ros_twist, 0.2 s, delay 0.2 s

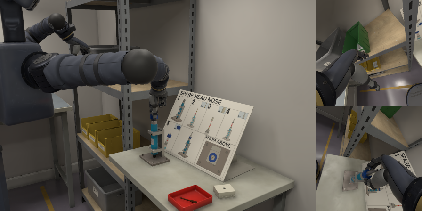R 470 -275 201, -1 0 -100, 65 76 -1, 26, tips 14 25 124, 24 67 125, 6 66 125, -10 42 56, -22 41 51. L 385 126 388, 0 0 -100, -100 0 0, 96, tips 15 12 123, 21 -106 124, 4 -106 125, -13 -107 122, -28 -104 102. Base. Camera -326 -1102 532, 68 69 -25, 71 -71 -1

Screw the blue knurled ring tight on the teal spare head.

right_twist: {linear: {x: 0.001, y: -0.002, z: -0.002}, angular: {x: 0.01, y: 0.00, z: -1.44}}
right_gripper: {position: 0.011}
right_thumb: {thumb_x: 0.000, thumb_y: 0.000, thumb_z: 0.000}
right_index: {index_x: 0.000, index_y: 0.000, index_z: 0.000}
right_middle: {middle_x: 0.000, middle_y: 0.000, middle_z: 0.000}
right_ring: {ring_x: 0.000, ring_y: 0.000, ring_z: 0.000}
right_little: {little_x: 0.000, little_y: 0.000, little_z: 0.000}
left_twist: {linear: {x: 0.000, y: 0.000, z: 0.000}, angular: {x: 0.00, y: 0.00, z: 0.00}}
left_gripper: {position: 0.096}
left_thumb: {thumb_x: 0.000, thumb_y: 0.000, thumb_z: 0.000}
left_index: {index_x: 0.000, index_y: 0.000, index_z: 0.000}
left_middle: {middle_x: 0.000, middle_y: 0.000, middle_z: 0.000}
left_ring: {ring_x: 0.000, ring_y: 0.000, ring_z: 0.000}
left_little: {little_x: 0.000, little_y: 0.000, little_z: 0.000}
cmd_vel: {linear: {x: 0.000, y: 0.000}, angular: {z: 0.00}}
